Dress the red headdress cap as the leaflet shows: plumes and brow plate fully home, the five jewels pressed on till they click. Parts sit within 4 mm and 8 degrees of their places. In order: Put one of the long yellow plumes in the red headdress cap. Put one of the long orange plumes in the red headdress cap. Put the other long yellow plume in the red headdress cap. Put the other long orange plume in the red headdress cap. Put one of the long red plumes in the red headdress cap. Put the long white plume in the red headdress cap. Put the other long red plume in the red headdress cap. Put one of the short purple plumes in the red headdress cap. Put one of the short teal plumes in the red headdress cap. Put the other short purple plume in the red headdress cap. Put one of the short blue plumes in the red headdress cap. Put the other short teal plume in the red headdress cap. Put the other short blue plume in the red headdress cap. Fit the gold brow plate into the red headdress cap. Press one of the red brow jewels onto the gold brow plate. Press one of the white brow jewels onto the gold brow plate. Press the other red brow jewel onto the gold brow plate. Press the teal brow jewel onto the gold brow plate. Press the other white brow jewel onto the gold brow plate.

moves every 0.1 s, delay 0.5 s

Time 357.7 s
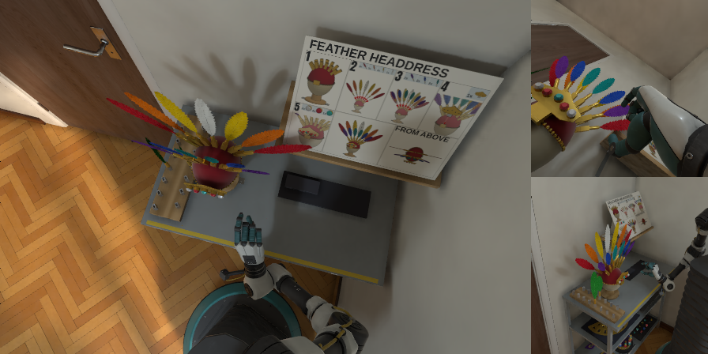C574 R489738290501493600476403494040t515509615i515585616m507543574r490540566l479539560e548717212

done
